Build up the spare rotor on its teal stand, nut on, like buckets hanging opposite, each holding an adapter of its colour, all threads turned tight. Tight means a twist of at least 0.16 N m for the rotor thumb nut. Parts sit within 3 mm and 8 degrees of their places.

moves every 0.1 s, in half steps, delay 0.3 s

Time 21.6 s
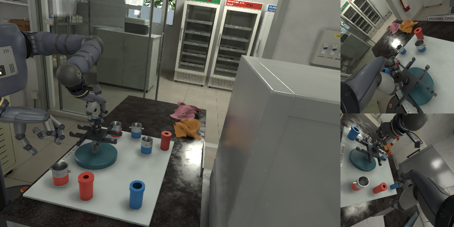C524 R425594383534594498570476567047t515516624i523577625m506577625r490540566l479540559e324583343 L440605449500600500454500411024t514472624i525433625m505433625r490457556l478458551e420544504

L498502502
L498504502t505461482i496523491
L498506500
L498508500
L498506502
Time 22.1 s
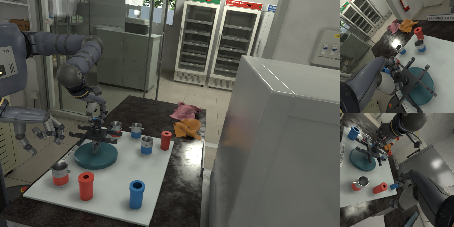C524 R425594383534594498570476567047t515516624i523577625m506577625r490540566l479540559e324583343 L440606449500600500454500411024t514472624i525433625m505433625r490457556l478458551e420545504

L498506502500504500500
L498506502500516502500e501486504
L498506502500534502500e500470514
L498506502500564500500
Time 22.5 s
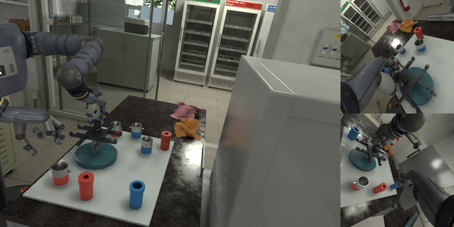C524 R425594383534594498570476567047t515516624i523577625m506577625r490540566l479540559e324583343 L440606448500600500454500411024t514472624i524434625m505434625r490457556l478458551e420545504

L498506502500592500500e510470561
L498506502500606502500
L498506502500608502500
L500506502500608502500
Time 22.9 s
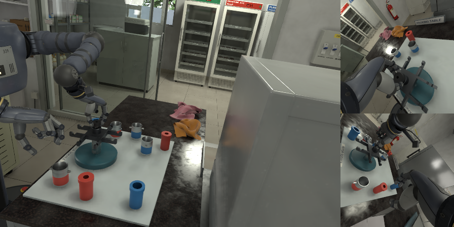C524 R425594383534594498570476567047t515516624i523577625m506577625r490540566l479540559e324583343 L440606448500600500432500427024t514472624i524433625m505434624r490457556l478458551e420540508

L500506502500608500500
L498506502498608500500e498508598
L498506502500604502500
L500506502500594500500
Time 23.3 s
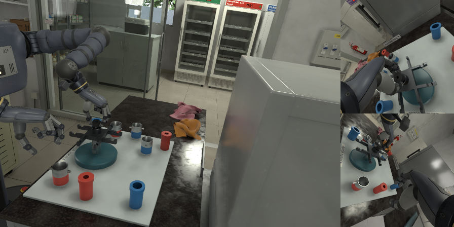C524 R425594384534594498570476567047t515516624i523577625m506577625r490540566l479540559e324583343 L440607449500600501400500498024t514473624i524434625m505434624r490457556l478458551e422536526

L498506502498584500500e492506550
L498506502500578502500
L500504502500572500500
L500504502498568500500
